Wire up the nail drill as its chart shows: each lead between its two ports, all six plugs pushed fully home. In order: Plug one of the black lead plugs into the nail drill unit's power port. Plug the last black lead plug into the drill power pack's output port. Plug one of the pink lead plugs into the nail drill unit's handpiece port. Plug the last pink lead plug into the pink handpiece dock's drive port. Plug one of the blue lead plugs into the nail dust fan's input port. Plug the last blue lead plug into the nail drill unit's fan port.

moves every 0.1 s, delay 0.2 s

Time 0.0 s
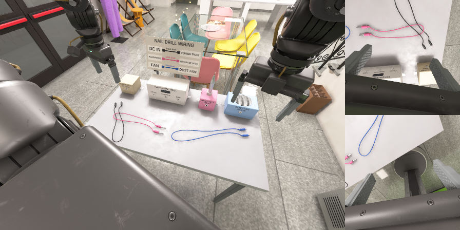C550 R558570315500600500581500442110e590489260 L433583373500600500419500558110e398490324

hold
B500500506
B500500521
L499500499 B500500539
B500500550
R496499501 L496501500 B500500551
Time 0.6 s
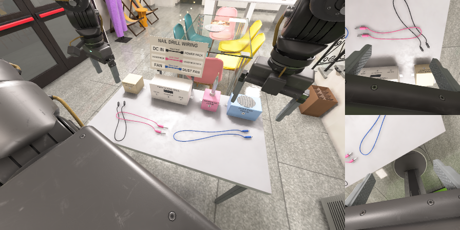C550 R558570315500600500581500442110e590489259 L433582373500600500419500558110e399490326

B500500540
R501500499 B500500521
L504498499
R505501498 L506498499
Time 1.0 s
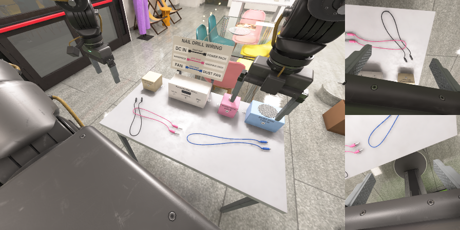C550 R558570315500600500581500442110e591489260 L433583372501600500419501558110e400490324

R503500499
hold
hold
hold
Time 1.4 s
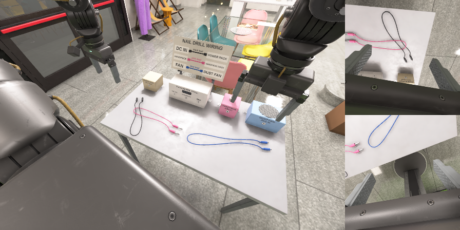C550 R558570315500600500581500442110e589489261 L433582373500600500419500558110e398490324

hold
hold
hold
L498500500
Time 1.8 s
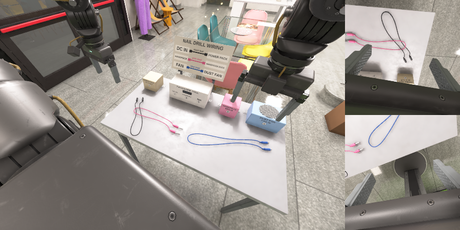C550 R558570315500600500581500442110e590489260 L433583373500600500419500558110e398490324

L494502502501501499500
L490504504502503498500
L487505505503504497500
L483507506503505497500
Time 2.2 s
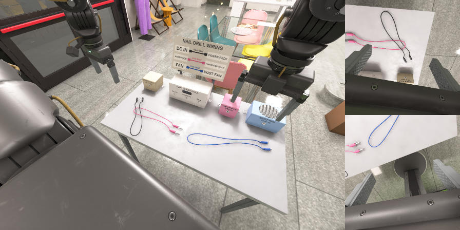C550 R558570315500600500581500442110e590489260 L432583373501600501419500559110e397491324

L480511508504506497500
L477515509505508496500
L476519508506509496500e473525491
L475524508506511496500e471530492
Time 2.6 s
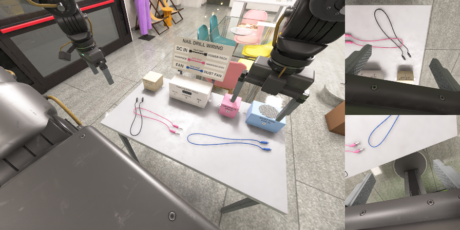C550 R558570315500600500581500442110e590489260 L424587376506600506424501565110e390496322

L476529508506513497500e473534494
L479534508507515497500e475537496
L484539508507516498500e478540498
L490543508507518499500e482543502
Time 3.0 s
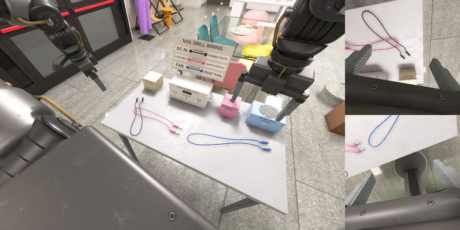C550 R558570315500600500581500442110e590489261 L414598380514598512437499577110e379507318

L496547508507521500500e485548505
L503549508507524502500e490549509
L510550510508526503500e497546514
L517549511508528504500e502544517
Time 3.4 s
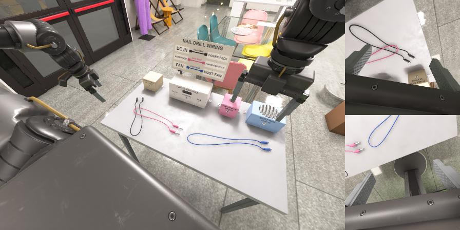C550 R558570315500600500581500442110e590489260 L411616383520596517461491592110e371525319

L523545512508530506500e507542521
L528541514509531508500e513537525
L531536516510532509500e518531527
L533531518510533511500e520528527
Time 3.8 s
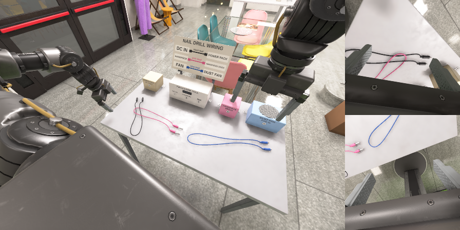C550 R558570315500600500581500442110e590489260 L418636388521596520502480598110e372544325

L533524520510534512500e524524528
L532516522511534513500e526517528
L530509524511532514500e527506527
L527503525512531515500e529499527
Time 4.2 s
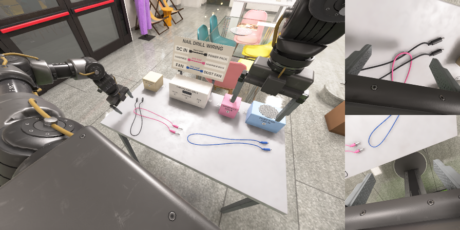C550 R558570315500600500581500442110e590489260 L432649396517596524550471581110e380557337

L523498526512529516500e527493524
L519494526511527516500e526493521
L516490526510524516500e523492518
L512488524509520515500e522490516
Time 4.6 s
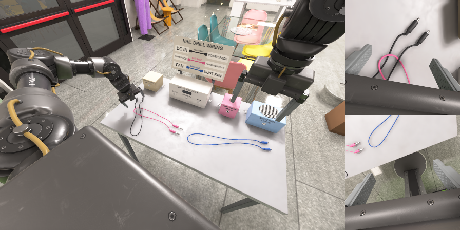C550 R558570315500600500581500442110e590489260 L442649407508594534585475547110e392557347

L510487522509517514500e519490513
L508486519508515512500e515490510
L505488515506512510500e512491507
L503490512504509508500e509494506
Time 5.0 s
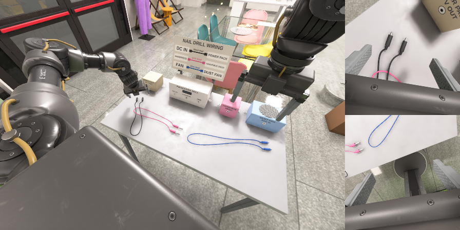C550 R558570315500600500581500442110e590489260 L447644416501589545598491518110e401553354

L502493508503505505500e506496504
L502496504502503502500e503496503
Le500498501
L500499500500500500500
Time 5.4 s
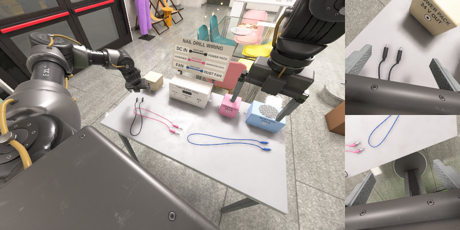C550 R558570315500600500581500442110e590489260 L449641421497587550600500506110e405550357

hold
hold
L500513500500500500460
L500526500500499500460
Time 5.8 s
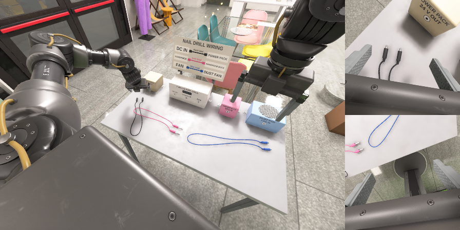C550 R558570315500600500581500442110e590489261 L449641421497587550600500506110e405550357

L500537501500499500460
L501539501
L500533500501500500460
L500522500501500500460
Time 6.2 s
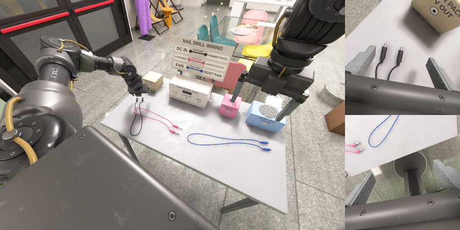C550 R558570315500600500581500442110e590489261 L449652422497587550600500506089e408554358

L500512499500500500465
L499508499500500500460
L499504501500500499462
L500501500
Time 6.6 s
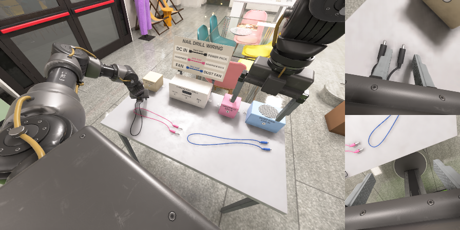C550 R558570315500600500581500442110e590489261 L449660422496586550600500507031e411559360

hold
L501499499
hold
hold
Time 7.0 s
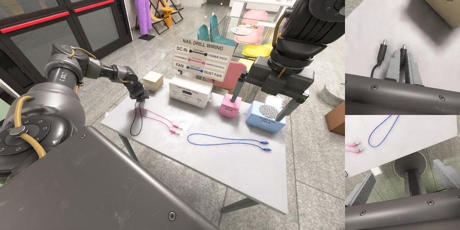C550 R558570315500600500581500442110e590489260 L449661421497586550600500507011e411560359

hold
L500490500500500501500
L501479499
L507469497500502500500e493483498
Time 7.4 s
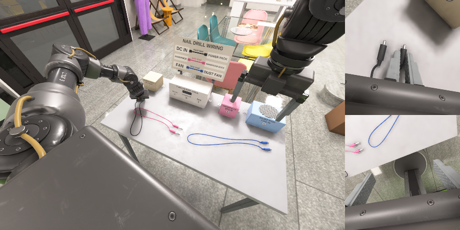C550 R558570315500600500581500442110e590489260 L449661421497586550600500507011e411560359

L515466495499505500500e495481500
L528471491499509500500e502485502
L538481487500512501500e509492503
L547491485500515501500e517495507
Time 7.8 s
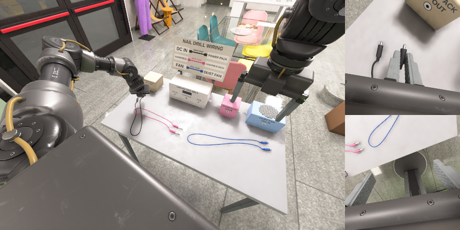C550 R558570315500600500581500442110e590489261 L453648420499587550600500502011e409554359

L552498484500517500500e521497510
L555503483499518500500
L555504484500518500500
L554506490500517499500
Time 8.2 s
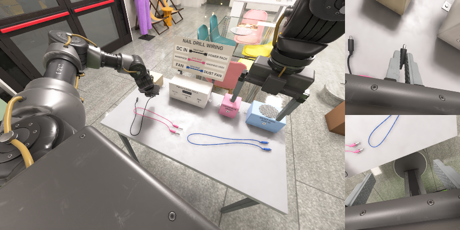C550 R558570315500600500581500442110e590489260 L473645414509587549598501480011e415551361

L550508497500515499500
L540509508500510500500
L529510516500506500500
L518508517
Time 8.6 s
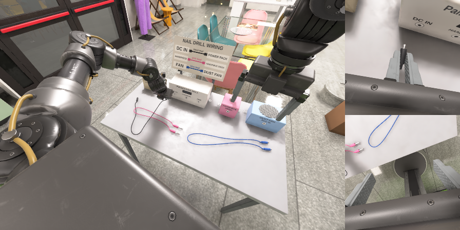C550 R558570315500600500581500442110e590489260 L494648411520587545591500458011e427553365

L509505512
L503502506
L500500502
hold
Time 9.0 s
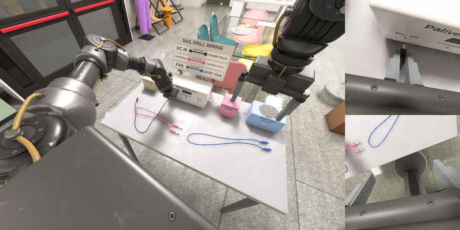C550 R558570315500600500581500442110e590488260 L501651417522587545589501455011e436556367

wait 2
L500499501
L501499503500501499500
L501499503e502498500
L501499503
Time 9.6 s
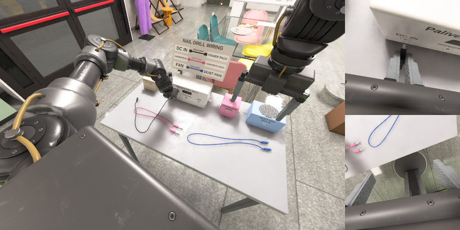C550 R558570315500600500581500442110e590489260 L501651417522587545589500455011e437556367

L502499504
L502501504
L503500505
L503499505
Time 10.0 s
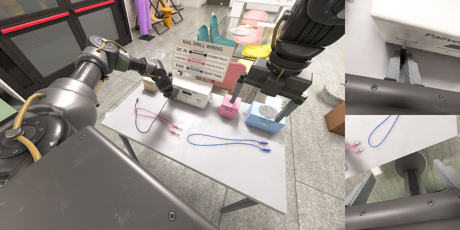C550 R558571315500600500581500442110e590489261 L501652419523587545589500454011e438557367

L503499506
L504499507
L504499508
L505500509
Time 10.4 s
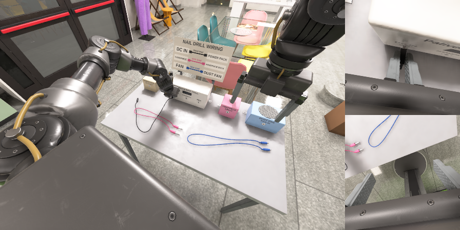C550 R558571315500600500581500442110e590489261 L502652420523587544589500454011e440557367

L505500511
L505499510
hold
hold
